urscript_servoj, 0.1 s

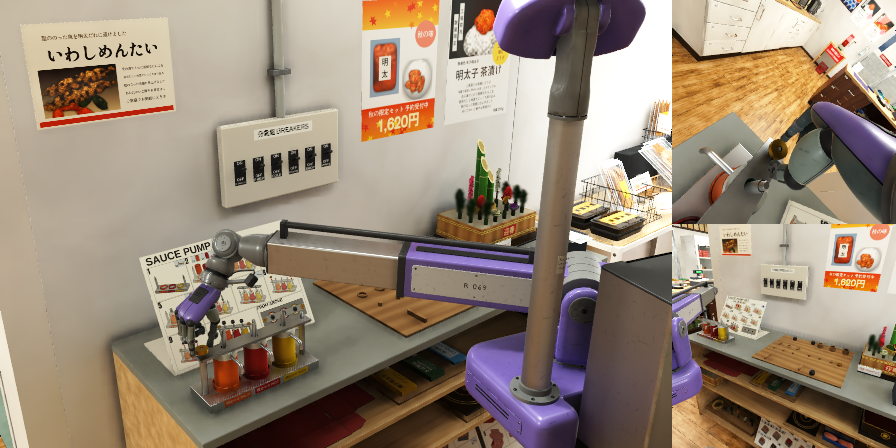R joints -53 91 268 34 -76 -68, 436 691 145, 0 0 -100, -45 89 0, 15, tips 15 24 121, 15 72 123, 7 36 87, -9 32 78, -19 32 70. Torso joints 630. Base. Camera -859 898 925, 86 -35 -36, -38 -92 0
servoj([-0.9251, 1.5944, 0.268, 0.5918, -1.3258, -1.1812])
rq_move(214)
set_thumb([0.015, 0.024, 0.121])
set_index([0.015, 0.072, 0.123])
set_middle([0.007, 0.036, 0.087])
set_ring([-0.009, 0.032, 0.078])
set_little([-0.019, 0.032, 0.070])
set_torso([0.630])
set_base([0.000, 0.000, 0.0000])

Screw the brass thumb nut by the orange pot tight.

servoj([-0.9276, 1.5944, 0.266, 0.5872, -1.3171, -1.1668])
rq_move(224)
set_thumb([0.015, 0.027, 0.122])
set_index([0.015, 0.069, 0.123])
set_middle([0.007, 0.036, 0.086])
set_little([-0.018, 0.032, 0.071])
set_base([0.000, 0.000, 0.0001])
